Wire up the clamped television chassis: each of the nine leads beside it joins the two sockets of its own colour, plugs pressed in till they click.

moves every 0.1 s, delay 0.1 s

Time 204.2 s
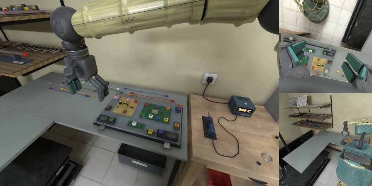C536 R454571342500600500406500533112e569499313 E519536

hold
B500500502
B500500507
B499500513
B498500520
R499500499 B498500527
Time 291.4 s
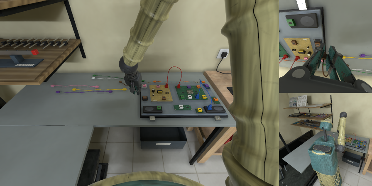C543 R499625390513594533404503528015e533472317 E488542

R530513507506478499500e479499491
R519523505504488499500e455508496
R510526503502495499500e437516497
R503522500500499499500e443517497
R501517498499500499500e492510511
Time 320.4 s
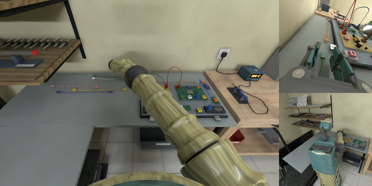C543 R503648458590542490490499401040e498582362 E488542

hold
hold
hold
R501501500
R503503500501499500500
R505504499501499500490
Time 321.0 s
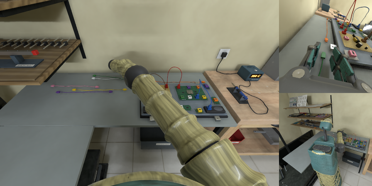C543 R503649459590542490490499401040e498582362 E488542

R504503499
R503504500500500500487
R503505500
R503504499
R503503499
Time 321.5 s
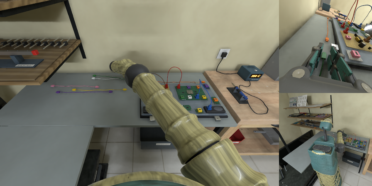C543 R505651458591542491491500400024e498581362 E488542

R503504500
R503505500
R500500500
hold
hold
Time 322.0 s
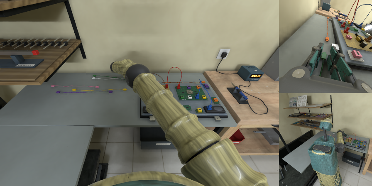C543 R506652458591542491491500400024e499581362 E488542

hold
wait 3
R500500500500500500476
hold
hold
hold
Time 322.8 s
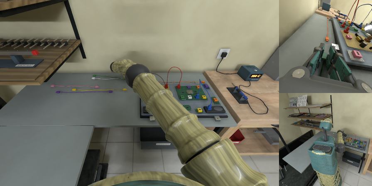C543 R506652458591542491491500400015e499581362 E488542

hold
hold
R502485500
R505467500501500502500
R508451502501500507500
R511444504501500512500
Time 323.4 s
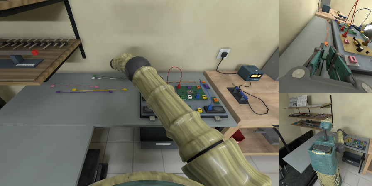C543 R508643458590543492491500400015e499572362 E488542

R513440508501501517500
R513439510501501520500
R513438510502500521500e540439496
R513438510502500522500e545445495
R515438510502500524500
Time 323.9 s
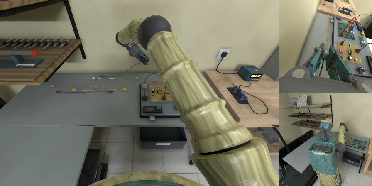C543 R514610463570571494491500400015e514535360 E488542

R516438511502501525500
R520441510502501526500
R527445511503503526500
R541461510504507526500
R553480508504511525500
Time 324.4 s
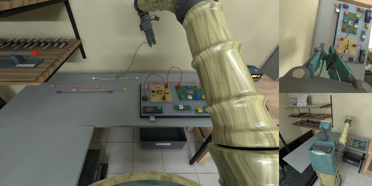C543 R526579469530595497487500401015e541514357 E488542

R559503504504513524500
R559520501505515523500e582497488
R556531499507516521500e582501485
R554534498508517520500
R553536496509518518500
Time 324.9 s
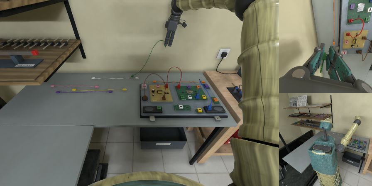C543 R556585470487599506461500408015e582510351 E488542

R553537495509519516500
R553537494508520513500
R553537491506521509500
R547537481504522504500
R537535468502522501500
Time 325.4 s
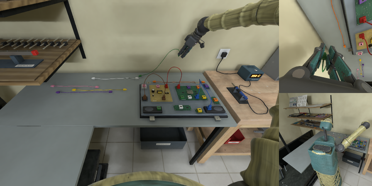C543 R585606466470591528430499429015e615514338 E488542

R521527454500520499500
R505519445499519499500
R491512441499519499500
R483509440499519499500
R480507438498518499500
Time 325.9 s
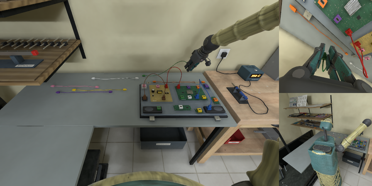C543 R590618439482590539408499461015e618497323 E488542

R480506439498517500500
R480507439498516500500
R479509440499515499500
R479515443499514499500
R482522450499512500500
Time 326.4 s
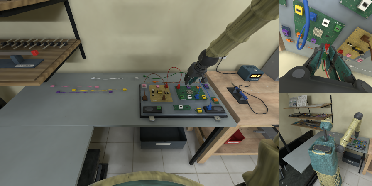C543 R580623406496590542400499491015e589473313 E488542

R489529468498507500500
R495533485
R498531495499500500500
R499523499
R499511500
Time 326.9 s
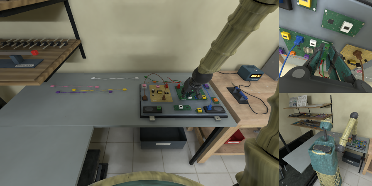C543 R576638393500591541400499500015e573474320 E488542

hold
hold
hold
R499500500
hold
hold
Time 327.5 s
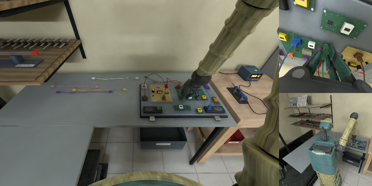C543 R576640394500591541400500500015e573476323 E488542

hold
R500500499
R499502498500501500500
R499504499
R499505500
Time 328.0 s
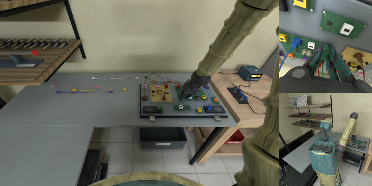C543 R575640393500591541400499501015e573476323 E488542

R500506500
R500506499
R500505500
R499505500
R499507500
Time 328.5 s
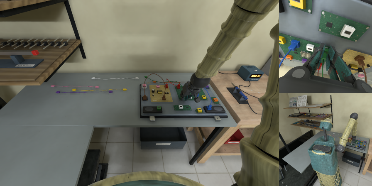C543 R576643393500591542400500501015e572478326 E488542

R500509500
R500510500498500501500
R500511500
R500511500
R499513500
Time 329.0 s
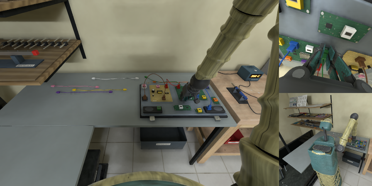C543 R575645394500590543400499501015e573480328 E488542

R500501501500500500500
R500499501
hold
hold
hold
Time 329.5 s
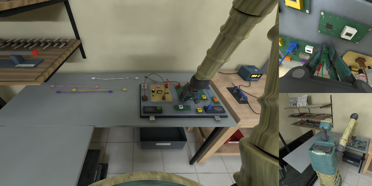C543 R575645393500590543400499501015e573480327 E488542

hold
R500500500500500500500
hold
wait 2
R500500500500500500510
R500500500500500500508
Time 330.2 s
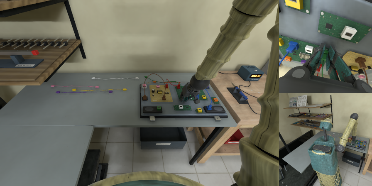C543 R576645393500590543400499501015e573480327 E488542

hold
hold
R499499499
R499489495496500500500
R500476490489500500500
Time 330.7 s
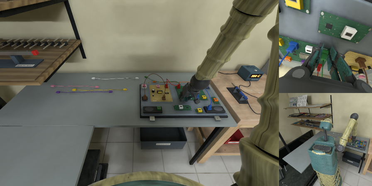C543 R575645393500591542400499501023e573480327 E488542

R500469486482500500500
R500468484476500500500
R500466483473500500500
R499461482472500500500
R495451488478501500500
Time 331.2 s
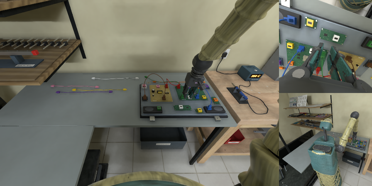C543 R576628385499600504400499501023e576471315 E488542

R490442500488503500517
R482446517492509500500
R474458535491518501500
R469475548488524503500
R467488553487526504500
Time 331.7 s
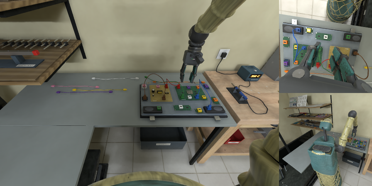C543 R567602394496598482402499521040e570467310 E488542

R469496551488527505500
R470499548489527506500
R472500546490528508500
R474502545490528509500
R476502543491528510500
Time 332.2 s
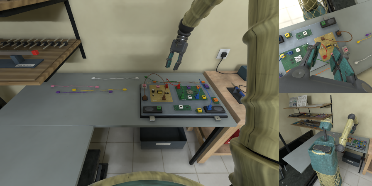C543 R551600420472591468425500566040e562483333 E488542

R477503542493528511500
R477504541494528512500
R478507539494528513500
R479513539496529513500
R480519537497529513500
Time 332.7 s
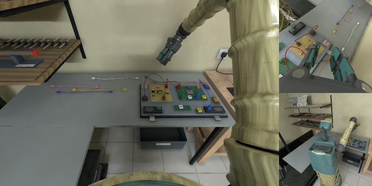C543 R539603443441578479467501595040e567500347 E488542

R482525533499528514500
R484531530500528514500
R486538526501529514500
R487543524503529514500
R487547522504528513500
